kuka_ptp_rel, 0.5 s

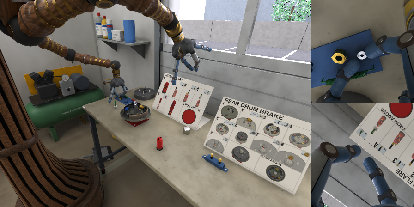R joints 78 107 -101 103 75 -58 -43, 739 -623 401, 47 -27 -84, 27 95 -16, 14, tips 0 -17 179, 146 0 157, 0 17 179, -146 0 158. L joints 34 58 -97 91 58 -84 -4, 651 74 19, 0 0 -100, -43 90 0, 21, tips 0 20 163, 140 0 163, 0 -21 163, -143 0 160. Torso joints 451. Base. Camera -39 -1125 653, 61 64 -47, 72 -69 0

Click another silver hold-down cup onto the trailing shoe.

R: GRIP(14.3)
L: PTP_REL {A1 -0.15, A2 -0.06, A3 0.01, A4 -0.30, A5 -0.04, A6 0.14, A7 -0.10}
L: GRIP(0.0)
L: SET_thumb({thumb_x 0.0, thumb_y -4.3, thumb_z 0.0})
L: SET_middle({middle_x 0.0, middle_y 3.7, middle_z 0.3})
